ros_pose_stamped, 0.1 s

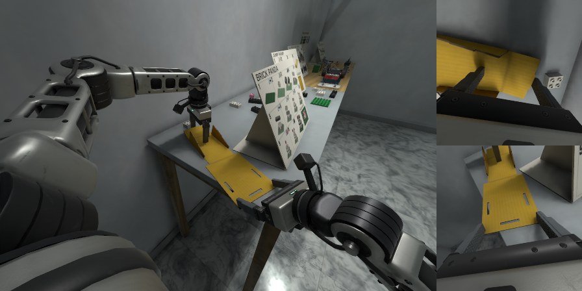R 374 125 18, 30 76 -57, 93 -36 0, 110. L 494 452 21, 4 11 -99, 34 93 12, 101. Base. Head 38 36. Camera 107 53 346, 64 50 -58, 61 -79 0
right_pose: {position: {x: 0.3741, y: 0.1251, z: 0.0177}, orientation: {x: -0.732, y: -0.501, z: -0.382, w: 0.261}}
right_gripper: {position: 0.1100}
left_pose: {position: {x: 0.4940, y: 0.4525, z: 0.0210}, orientation: {x: 0.173, y: 0.983, z: 0.058, w: 0.012}}
left_gripper: {position: 0.1011}
base: {forward: 0.0000, left: 0.0000, turn_left: 0.000}
head: {pan: 0.661, tilt: 0.620}

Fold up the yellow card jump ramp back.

right_pose: {position: {x: 0.3752, y: 0.1248, z: 0.0111}, orientation: {x: -0.735, y: -0.503, z: -0.375, w: 0.256}}
left_pose: {position: {x: 0.4921, y: 0.4500, z: 0.0162}, orientation: {x: 0.177, y: 0.978, z: 0.110, w: 0.016}}
left_gripper: {position: 0.0975}
base: {forward: -0.0001, left: -0.0001, turn_left: 0.000}
